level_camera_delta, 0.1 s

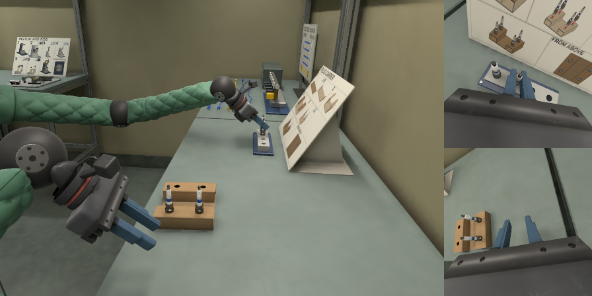R -114 331 439, 71 69 13, -1 20 -98, 30. L 163 364 1122, 75 66 11, 15 -1 -99, 9. Base. Camera 430, 1 38 93, 100 -2 0

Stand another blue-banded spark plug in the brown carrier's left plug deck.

L500479499500500500491 B500500500
